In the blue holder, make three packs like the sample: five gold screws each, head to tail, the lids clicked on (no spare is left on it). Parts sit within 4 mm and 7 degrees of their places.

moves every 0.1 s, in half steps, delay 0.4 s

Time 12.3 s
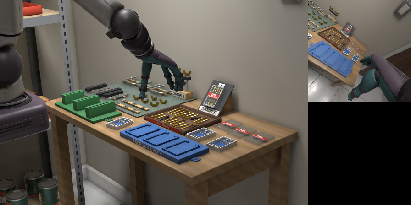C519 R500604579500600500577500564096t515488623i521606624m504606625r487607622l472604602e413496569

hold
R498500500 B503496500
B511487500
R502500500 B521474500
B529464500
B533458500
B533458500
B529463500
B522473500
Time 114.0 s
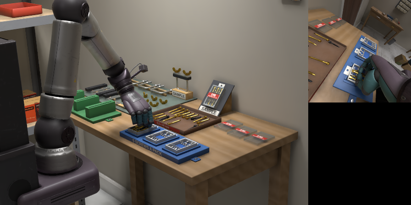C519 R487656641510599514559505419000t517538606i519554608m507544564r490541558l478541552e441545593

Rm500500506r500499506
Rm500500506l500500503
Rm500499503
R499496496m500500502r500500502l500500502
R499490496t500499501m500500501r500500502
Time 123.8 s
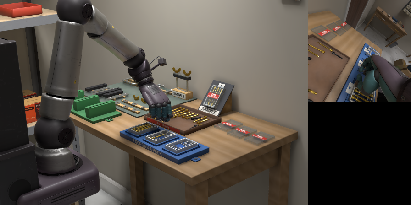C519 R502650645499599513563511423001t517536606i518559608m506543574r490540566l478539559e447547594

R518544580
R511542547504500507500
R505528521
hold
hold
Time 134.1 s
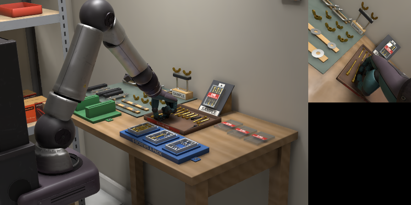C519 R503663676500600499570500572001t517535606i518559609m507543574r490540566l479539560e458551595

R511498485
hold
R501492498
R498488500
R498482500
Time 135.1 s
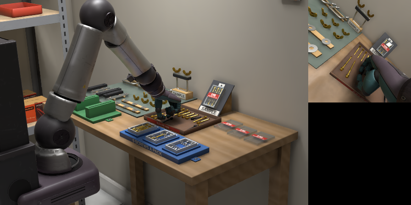C519 R505660672500600499570500571001t517535606i518559608m507543574r490540566l479539560e459550591

R481492508496606509500e478512563
R478494509496612511500e489520566
R475496508498614511500e497526568
R473498508501614512500
R475498506501614512500
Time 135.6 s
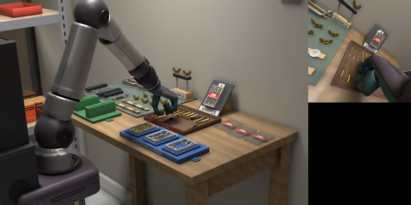C519 R503658673494600498594506533001t517535606i518559608m507543574r490540566l479539560e453550598

R477498505503612512500
R482498502502596510500
R484500502504576507500
R490500500503548503500
hold
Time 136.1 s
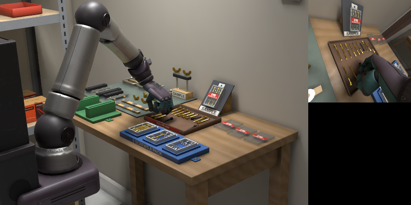C519 R498657676488599507588514456001t517535606i518559608m507543574r490540566l479539560e453556611

hold
hold
hold
hold
hold
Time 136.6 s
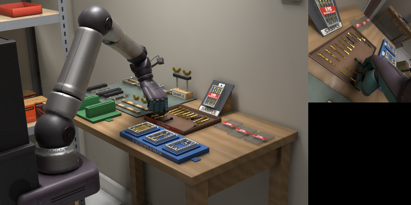C519 R496657676488599513567517428001t517535606i518559608m507543574r490540566l479539560e454559615

R509506504
R516514509
R516520509
R509522504
R502520500
R500516498
R500510498
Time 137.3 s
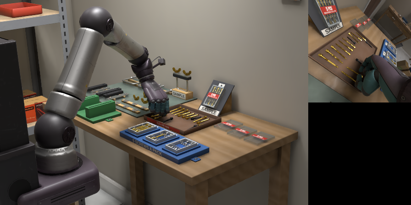C519 R498659678488599512567517428001t517535606i518559608m507543574r490540566l479539560e455560617

hold
hold
hold
R500502498500500502500t500504500i500495500
hold
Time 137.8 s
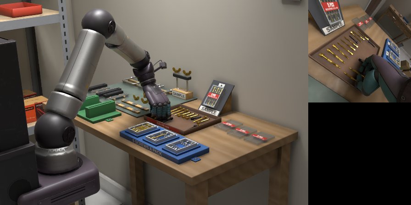C519 R499662678489599513567517428000t517535606i518559608m507543574r490540566l479539560e456562618

hold
R498500499t500503500i500496500
R498498499t500500499i500499499
R498490499t501502498i501497498m500501498r500501498l500500498
R498482499m500500497r500500497
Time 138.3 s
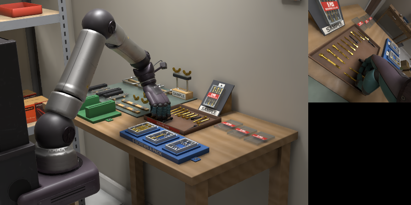C519 R499662678488598513567517428000t517538606i519555608m507543574r490540566l479539560e456562618

R500476498t501504498i501496498m500500497r500500497l501500497
R501468494m500500497r500500497
R501454485500500498500m500500497r500500497l501500498e495482477
R500444465499502496500m500500497r500500497l500500498
R498444431499504494500m500500497r500500497l500500498
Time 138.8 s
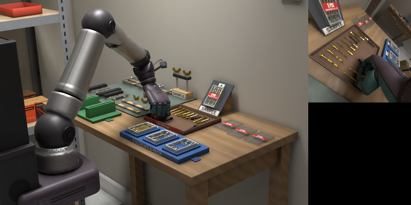C519 R498661678488598513567518428000t518538606i519554607m507543571r490540563l479540557e456561618

R497454398500504492500
R496470376500506490500m500501498r500501498l500501498
R496484367500506490500
R495494364498506490500
R497498363498506490500
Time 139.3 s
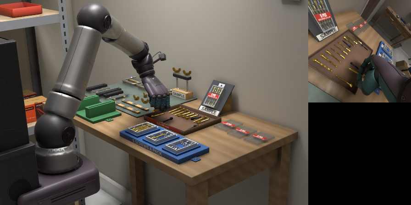C519 R498651669491599512567515427000t518538606i519554608m507544566r490540559l479540554e452554609

R497498361498506490500i500497499m500500499r500501499l500501499
R497498363498506492500
R496500366498506492500
R496504376498504492500
R496514400498504492500
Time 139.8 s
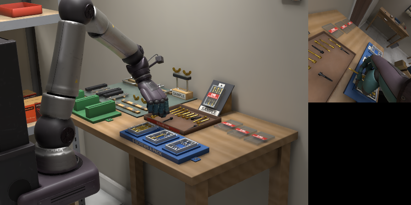C519 R498649642499599512565510425000t518538606i519554608m507544565r490541558l478541553e442545592

R496518431
R497516462499502496500
hold
hold
hold
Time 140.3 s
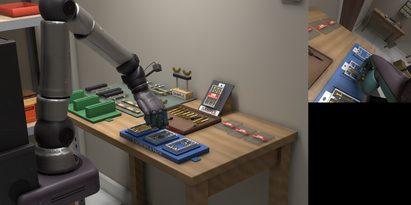C519 R497651619504599511563506423000t517538606i519554608m507544564r490542557l478542552e433542580

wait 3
R506506492500498500500
R513512487
R513516487500498500500
R508516492
R503514495
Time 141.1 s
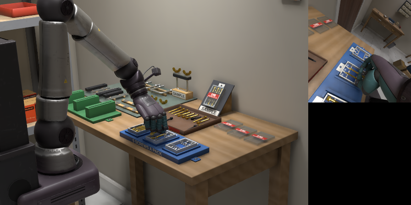C519 R497652617505599511563505422000t517538606i519554608m507544564r490542557l478542552e433542580

R501510498
hold
hold
hold
Rt500503498
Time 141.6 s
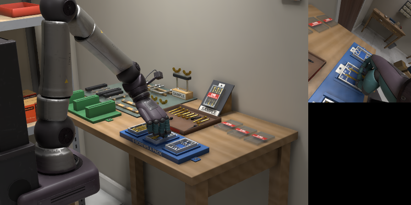C519 R499655616505599511564505423000t517538606i519554608m507544564r490542557l478542552e435542582

Rt500501500i500499500
Rt500499500i500501500
Rt500496500i499504500
hold
Rt500498500m500500502r500499503l500498502
R500500498i500502500m500499505r500498503l500498504
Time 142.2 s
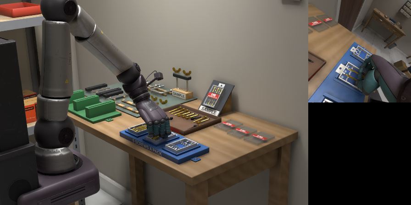C519 R499656616505599511564505423000t517538606i519554608m507544564r490542557l478542552e435542582

Rm500499505
R500498498m500500502r500500502
R500494498m500500501
R500488498
R500480498m500500503r500500502l501500501
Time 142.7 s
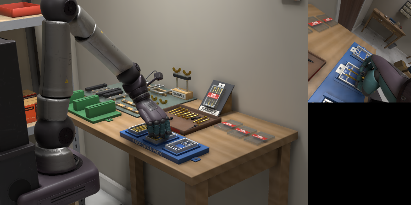C519 R499656616505599511564505423001t517535606i518558608m507544568r490540560l478540555e435542582

R502474501500498500500l501500502
R514472517500486500500r500500502
R531472538498468500500m500500502r500500502l500500502
R552480566496446501500r500500502
R570490589494426501500m500500502r500500502
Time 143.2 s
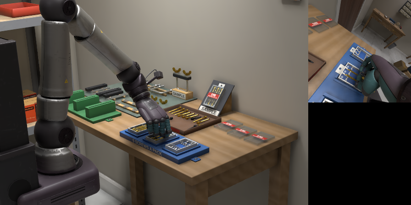C519 R499654616505599511564505423001t517535606i518559608m507543571r490540562l478540557e433542580

R581496602494414499500l500500501
R584498608494410499500
R587498609493408497500e563518531
R585498612495406497500
R587498611495406495500
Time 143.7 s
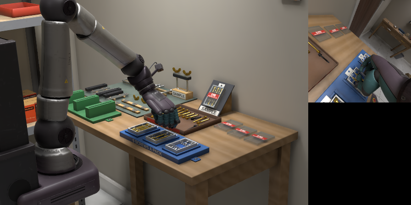C519 R508650627501600509584505446001t517535606i518559608m507543574r490540565l478539559e437543584

R585498612497406495500
R584506608497406495500
R579516601497410495500
R563530578499422494500
R543540552501438494500
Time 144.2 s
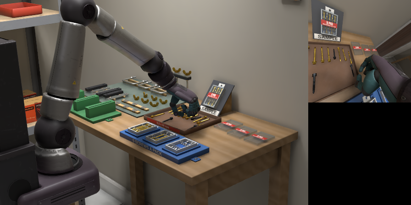C519 R525650649497600503600503508001t517535606i518559608m507543574r490540566l478539560e452547589

R522532526503460495500
R509518512
hold
hold
R500500498500500500500
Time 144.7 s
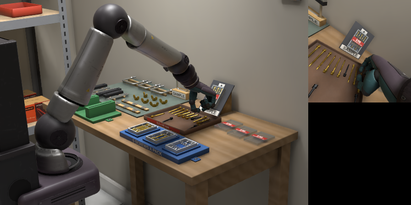C519 R538655666499600499581501559001t517535606i518559608m507543574r490540566l478539560e472557588

hold
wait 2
R483498514
R464496531e488496519
R440496553
R427496566
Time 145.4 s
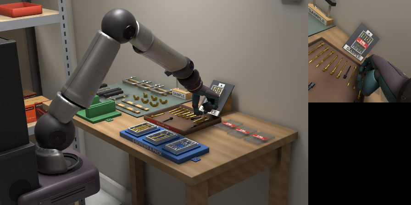C519 R539657667500600500577500563001t517535606i518559608m507543574r490540566l478539560e474558588

R427498564
R438500553
R461500534
R479498517
hold
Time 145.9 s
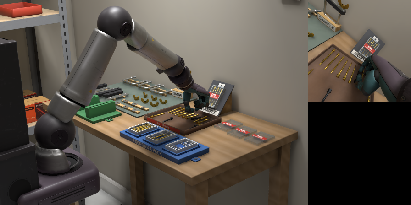C519 R529656677500600500577500563001t517535606i518559608m507543574r490540566l478539560e469557594

hold
hold
hold
hold
R514498482
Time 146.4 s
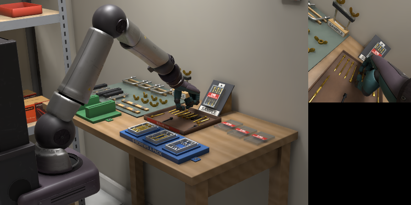C519 R524656681500600500577500563001t517535606i518559608m507543574r490540566l478539560e466556598

R533498466
R556498442
R570500428
R568500429502500500500
R558500441
R537498463
hold
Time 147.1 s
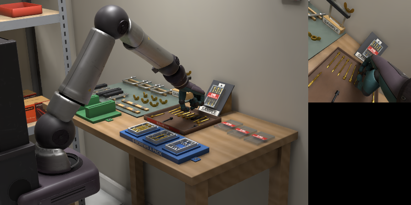C519 R531656674500600500577500563001t517535606i518559608m507543574r490540566l478539560e470557593

R504498493
hold
hold
R500498498
hold
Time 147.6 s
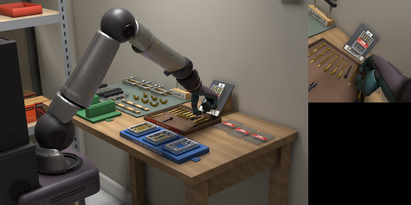C519 R539656667500600501577500563001t517535606i518559608m507543574r490540566l478539560e473557587

hold
R500510500
R500522500498500500500
R500528500
R500526498
R500522498
R498516499
R493510506
R492504508
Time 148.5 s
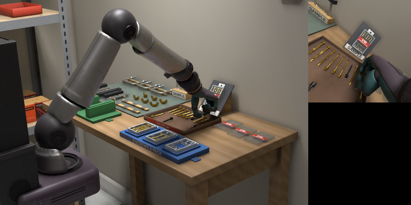C519 R539660667500600500577500564001t517535606i518559608m507543574r490540566l478539560e474559589

R492500508
hold
R498494500
R499488496
R501480496e503498485
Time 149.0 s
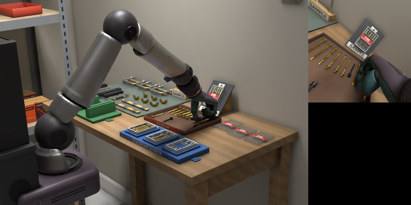C519 R538662668500600500577500563001t517535606i518559608m507543574r490540566l478539560e474559591

R502478491
R510484471
R517492451
R516504453
R510512471
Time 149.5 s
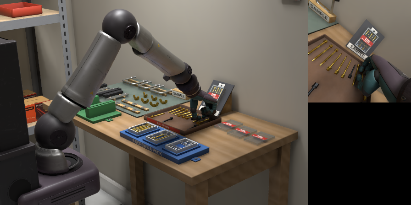C519 R538661668500600499577500564001t517535606i518559608m507543574r490540566l478539560e474559590

R504516489
R499516496
R494510501
R490506509
R487502513
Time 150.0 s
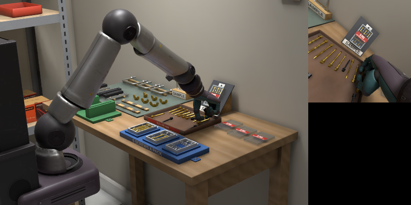C519 R540660661500600500577500563001t517535606i518559608m507543574r490540566l478539560e475558585

R487500513
R490498509
hold
R498492500
R501488498
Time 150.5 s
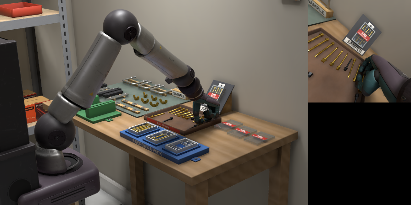C519 R539663663500600500577500564001t517535606i518559608m507543574r490540566l478539560e475558588

R501480498
R501478498500504500500
R500480498500518502500
R498484499499536502500
R494488499497562505500e450488567
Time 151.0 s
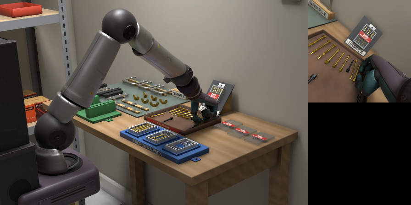C519 R538662664500600500577500563001t517535606i518559608m507543574r490540566l478539560e474558587

R492490500497584507500
R492490500497598507500
R490492500497604507500
R487494499498606509500
R487496499500608508500
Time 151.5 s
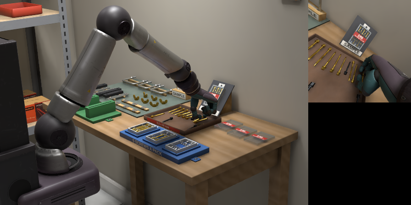C519 R538659663497600499589503545001t517535606i518559608m507543574r490540566l478539560e467556596

R487496497502608508500
R487498497504606507500
R487498497504590507500e516536543
R489500498503572505500
R493500497501544504500
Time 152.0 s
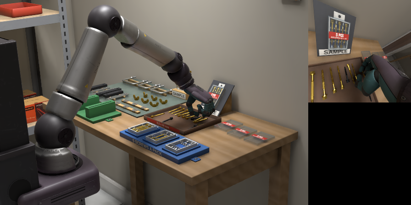C519 R536657664491600503596509474001t517535606i518559608m507543574r490540566l478539560e462560611

hold
R500498498500508502500
R500498498
R500498498
hold
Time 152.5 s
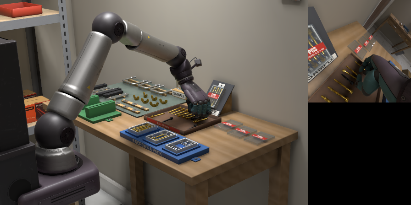C519 R534657664491599510569513429001t517535606i518559608m507543574r490540566l478539560e464565617

hold
R507508504500506500500
R514516509500512500500
R514522509500512500500
R509524504
R502520500
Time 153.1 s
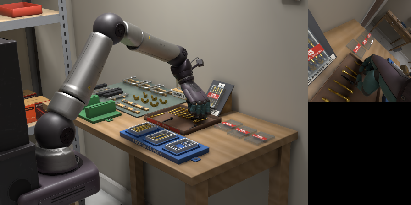C519 R534658664491599510567514427001t517535606i518559608m507543574r490540566l478539560e464565617

R500516498
R500510498
hold
hold
hold
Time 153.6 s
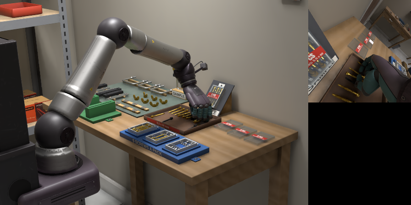C519 R536662665491599510563514423001t517535606i518559608m507543574r490540566l478539560e466569620

Ri500499500
Rt500503501i500495500
hold
Ri501495500
Rt500498501i500498500
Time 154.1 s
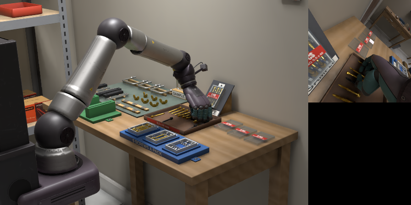C519 R536662665491599511563514423000t517536605i518559608m507543574r490540566l478539560e466569620

Rt501499500i501498498
Rt501501499i501496497m500500497r500500497l501500497
R498496499
R498488499m500500497
R498482499t500502499m500500497r500500497l500500498
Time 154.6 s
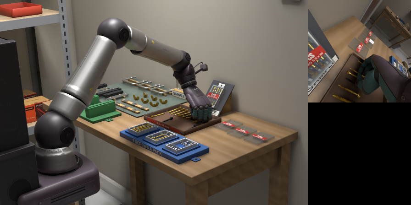C519 R536662665491599511563514423000t517538605i519554608m507543574r490540566l478539560e466569620

R500476498t500503499m500500497l500500498
R498462490i500497499m500500497r500500497l500500498
R493444477501500498500m500500497r499500497l500501498
R480438447501502496500
R466444414501502494500t501504498m500501498r500501498l500501498
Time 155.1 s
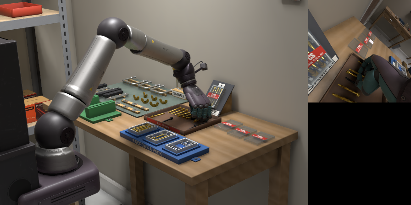C519 R535661665491599510563514423000t518537606i519554607m507544569r491540561l479540556e466568620

R453462384500502492500
R447478369500502492500
R443492361500502492500i501496498m500500499r499502499
R443498359501502494500
R442500357500500492500
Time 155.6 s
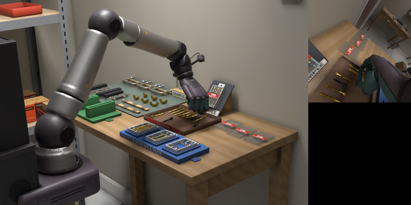C519 R531650654494599511563512423000t517537606i519554608m507544565r490541558l478541553e458558611

R442500357500502492500
R443500359498502492500
R443500361498502492500
R449506378
R459518403499500496500
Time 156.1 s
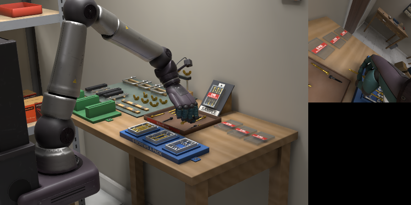C519 R520649626501599512563509423000t518537606i519553608m507544565r490542557l478541552e444546593

R473520436499500496500
hold
R493506487
hold
hold
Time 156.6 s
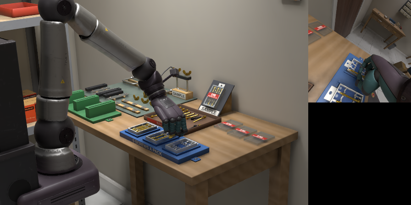C519 R511651603505599511563506422000t518537606i519553608m507544565r490542557l478541552e433542580

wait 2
R508506492500508502500
R517510484500514502500
R517514484
R510514490500508500500
R503512495
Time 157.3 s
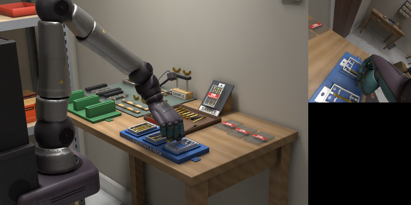C519 R510652602506599511562505422000t518537606i519553608m507544565r490542557l478541552e432542580

R500510498
hold
hold
Rt501505498i500497499
hold
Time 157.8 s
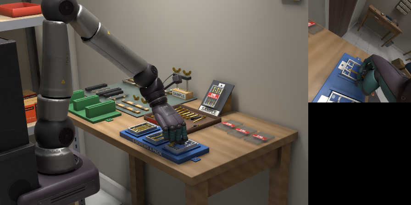C519 R512655600506599511557505418000t518537606i519553608m507544565r490542557l478541552e435542583

hold
Rt500502499i500498499
Rt500499500i501500499
Rt500497500i500502499
Rt500496500i500503499
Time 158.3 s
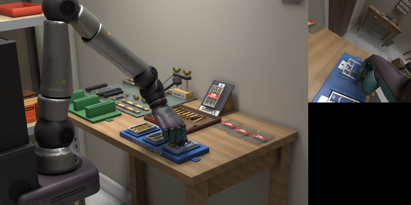C519 R512656600506599511557505418000t518538606i519554609m507544565r490542557l478541552e436543583

Rt500498500i499505500m500499503r500500502l500500502
Rm500499506r500500504l501498503
Rm499500506l501497503
Rm499500506r500500504l501498503
R500496498t500500501m500499503r500500502l500500502
